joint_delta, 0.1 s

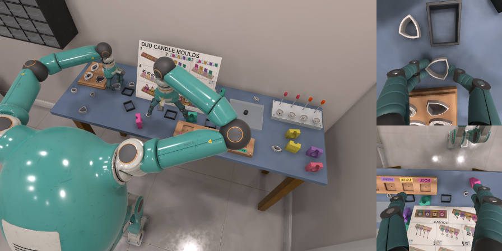R joints 130 103 -68 133 124 -100 -27, 333 -280 211, 0 0 -100, 0 100 0, 126, tips 0 -75 146, 12 74 147, -12 74 147. L joints 108 44 -70 76 -93 91 -137, 596 92 18, 0 0 -100, -98 22 0, 35, tips 0 25 145, 12 -27 147, -12 -27 146. Torso joints 367. Base. Camera -185 -442 929, 55 8 -83, 19 -98 3

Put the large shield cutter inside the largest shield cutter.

L500500500500500500500484t500491497i500506498m500507498 B500500500
